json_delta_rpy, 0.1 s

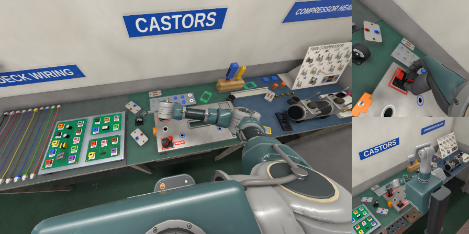R 519 -6 85, 2 0 -100, 100 0 2, 23, tips 15 27 124, 24 65 125, 7 65 125, -10 43 55, -22 42 51. Base. Head -10 60. Camera 120 -14 719, 49 -9 -87, -17 -98 0

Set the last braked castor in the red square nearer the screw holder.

{"arm": {"position": {"x": 0.7, "y": 0.1, "z": -1.7}, "grip": 0.09}}
